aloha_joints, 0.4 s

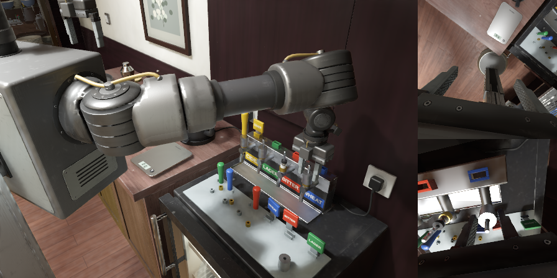R joints 97 50 -125 75 -62 12 -42, 549 -496 172, 0 0 -100, -35 -94 0, 40. L joints 170 15 -144 122 -32 54 -172, 384 186 559, 0 0 -100, 0 -100 0, 110. Torso joints 938. Base. Camera -229 -616 766, 72 45 -53, 50 -86 -4
[2.959, 0.262, -2.512, 2.122, -0.565, 0.947, -3.009, 1.00, 1.688, 0.865, -2.178, 1.315, -1.081, 0.203, -0.737, 0.36, 0.938, 0.000, 0.000, 0.000]

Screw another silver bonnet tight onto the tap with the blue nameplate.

[2.960, 0.263, -2.508, 2.119, -0.569, 0.951, -3.011, 1.00, 1.693, 0.866, -2.184, 1.320, -1.078, 0.203, -1.625, 0.37, 0.937, 0.000, 0.000, 0.000]
